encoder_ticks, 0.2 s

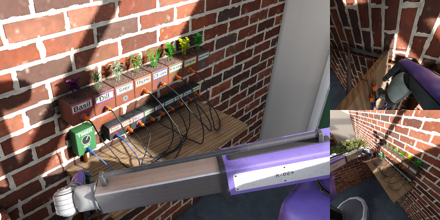R joints -43 76 320 -61 -86 35, 716 377 42, -5 -82 -57, 100 -3 -4, 6, tips 15 30 122, 15 66 123, 6 36 87, -9 31 78, -18 32 70. Torso joints 709. Base. Camera -27 817 878, 58 -62 -53, -73 -68 0
1554,2912,320,1350,1068,2448,6,15,30,122,15,66,123,6,36,87,-9,31,78,-18,32,70,709,0,0,2048

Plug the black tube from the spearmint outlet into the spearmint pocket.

1570,2896,313,1348,1088,2455,7,14,30,122,15,66,123,6,36,87,-9,31,78,-17,32,70,709,0,0,2048
